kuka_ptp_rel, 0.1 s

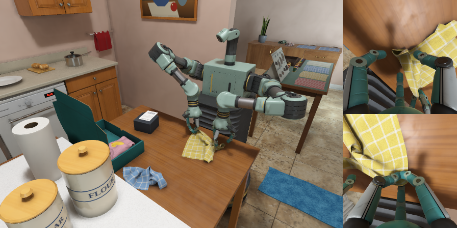R joints 122 14 -129 133 -114 47 47, 364 -26 40, 14 20 -97, -49 -84 -24, 0, tips 0 -4 146, 5 3 149, -6 8 149. L joints 100 37 -101 129 -116 98 61, 375 139 51, 0 1 -100, 100 -1 0, 68, tips 0 42 146, 37 -21 147, -36 -21 147. Torso joints 254. Base. Camera 1215 463 710, -69 -53 -50, -61 80 -1

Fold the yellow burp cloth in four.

R: GRIP(51.5)
L: PTP_REL {A1 -0.39, A2 0.10, A3 -0.30, A4 -0.08, A5 -0.45, A6 -0.27, A7 0.01}
L: GRIP(68.3)
